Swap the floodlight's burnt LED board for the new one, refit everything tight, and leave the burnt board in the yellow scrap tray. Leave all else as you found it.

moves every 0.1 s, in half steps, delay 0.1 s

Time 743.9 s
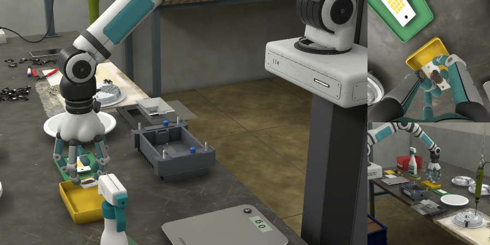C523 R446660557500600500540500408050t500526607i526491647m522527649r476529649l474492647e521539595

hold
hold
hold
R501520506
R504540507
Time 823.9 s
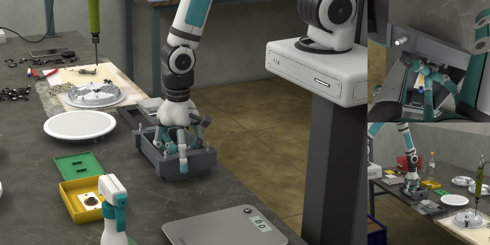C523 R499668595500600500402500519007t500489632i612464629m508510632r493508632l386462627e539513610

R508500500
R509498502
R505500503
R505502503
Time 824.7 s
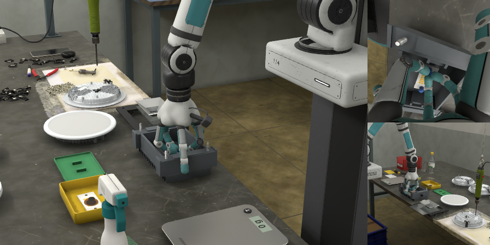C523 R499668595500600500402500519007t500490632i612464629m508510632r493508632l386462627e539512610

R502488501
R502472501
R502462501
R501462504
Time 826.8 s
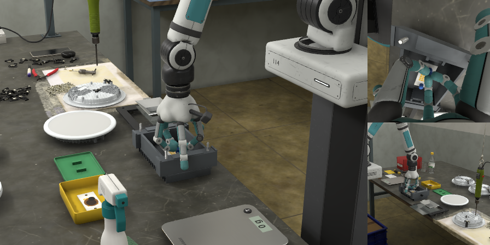C523 R499666595500600500402500519007t500490632i612464629m508510632r493508632l386462627e540511611

hold
R500508500
hold
hold
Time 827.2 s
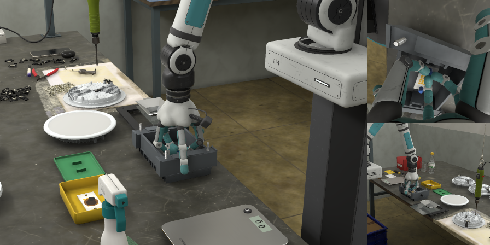C523 R499668595500600500402500519007t500490631i612464629m508511632r493509632l386462627e539513610

hold
R500502498
hold
R501504496
R501504498
R504502499
hold
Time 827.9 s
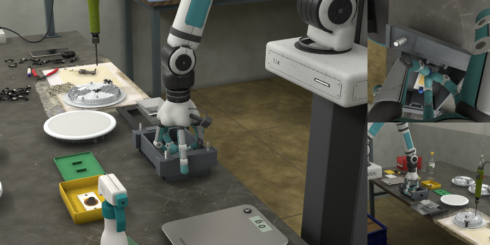C523 R499668595500600500402500519007t500490631i612464629m508511632r493509632l386462627e539513610

R504504501
R502504501
R500504502
hold
R498504500
R498504499
hold
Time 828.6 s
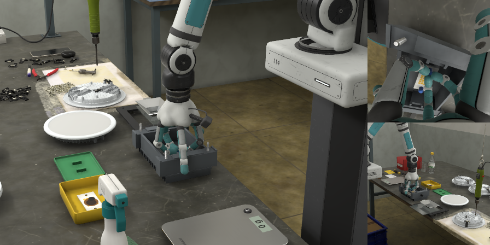C523 R499668595500600500402500519007t500489631i612464629m508510632r493508632l386462627e539513610

R500504498
R502504500
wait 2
R498504499
R497504497
R497504495
R499504494
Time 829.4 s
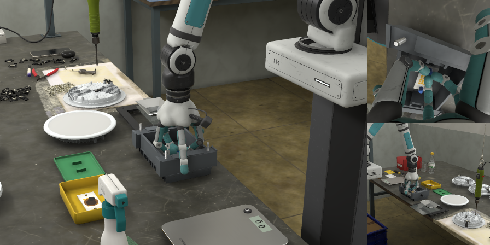C523 R499668595500600500402500519007t500489631i612464629m508511632r493508632l386462627e539513610

R501504494
hold
R503504495
R505504497
hold
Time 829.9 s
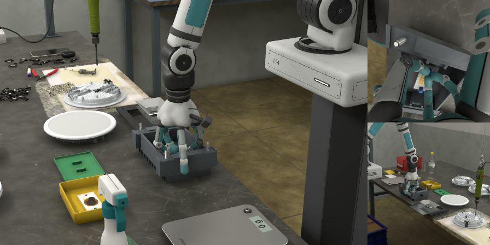C523 R499668595500600500402500519007t500490631i612464629m508511632r492509632l386462627e539513610

R506504499
R506504501
R507504502
R505504503
R503504503
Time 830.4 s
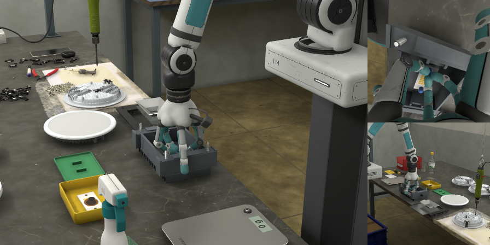C523 R499668595500600500402500519007t500490632i612464629m508511632r493509632l386462627e539513610

R501504504
hold
R499504502
R497504503
R496504501
R496504499
R495502497
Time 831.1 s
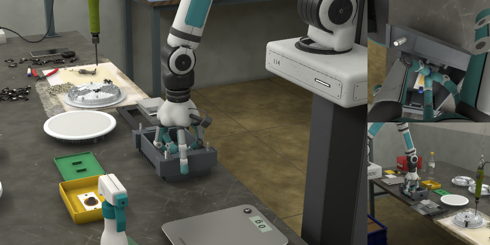C523 R499668595500600500402500518007t500489632i612464629m508510632r493508632l386462627e539513610

R497502497
R500504498
R500504500
hold
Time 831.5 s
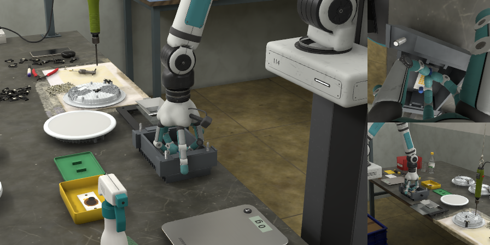C523 R499668595500600500402500519007t500489632i612464629m508510632r493508632l386462627e539513610

hold
R502504500
R500504500
hold
R500504502
hold
R500502502
hold
R500500502
R500498500
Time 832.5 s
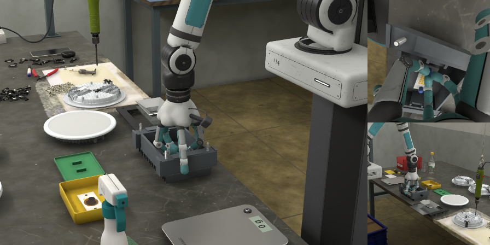C523 R499668595500600500402500519007t500489632i612464629m508510632r493508632l386462627e539513610

hold
R499496502
R499498504
R499500504
R499502502
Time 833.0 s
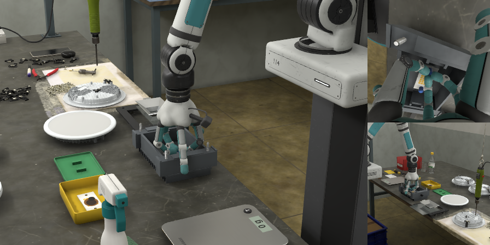C523 R499668595500600500402500518007t500489632i612464629m508510632r493508632l386462627e539513610

R500504502
R500506502
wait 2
R502504501
R501502504
R503500503
hold
R505498503
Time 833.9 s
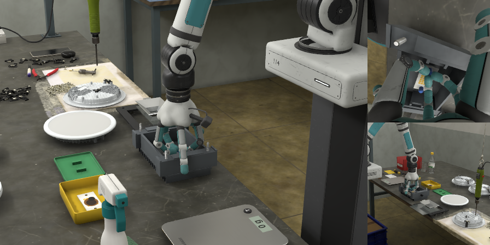C523 R499668595500600500402500519007t500489632i612464629m508510632r493508632l386462627e539513610

R504498501
R504500501
R504502501
R504504501
hold
R506504501
R506502499
R504500499
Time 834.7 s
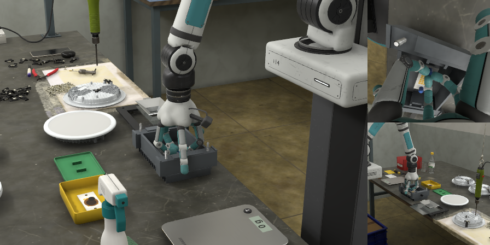C523 R499668595500600500402500519007t500490632i612464629m508511632r493509632l386462627e539513610

R502502501
hold
R502504501
R502506501
hold
R501502498
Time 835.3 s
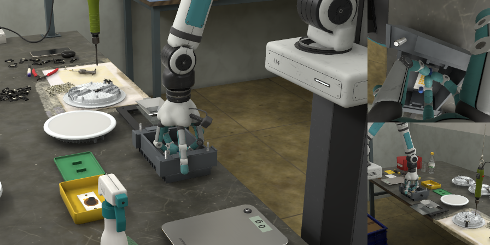C523 R499668595500600500402500519007t500489632i612464629m508510632r493508632l386462627e539513610

R500502498
R500500498
R498498499
R498500500
R500500502
R500502502
